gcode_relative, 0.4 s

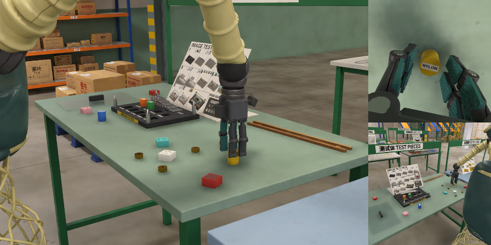R 594 -492 48, -1 0 -100, -37 -93 0, 48. Base. Camera -268 -1333 466, 61 75 -27, 77 -64 -3

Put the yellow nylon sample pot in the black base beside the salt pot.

G91 G1 X-0.1 Y-0.1 Z-8.6
